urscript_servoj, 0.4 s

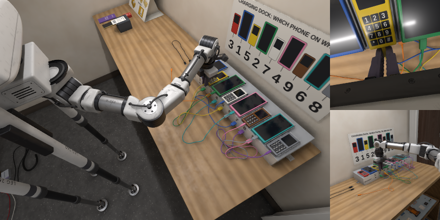R joints 50 85 -81 80 83 -98 29, 829 -106 86, 1 0 -100, 0 -100 0, 7. Torso joints 606. Base. Camera 458 -583 737, 15 55 -82, 89 -44 -13
servoj([0.8659, 1.4889, -1.4132, 1.3958, 1.4554, -1.7033, 0.5114])
rq_move(239)
set_torso([0.606])
set_base([0.000, 0.000, 0.0000])

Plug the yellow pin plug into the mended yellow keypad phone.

rq_move(211)
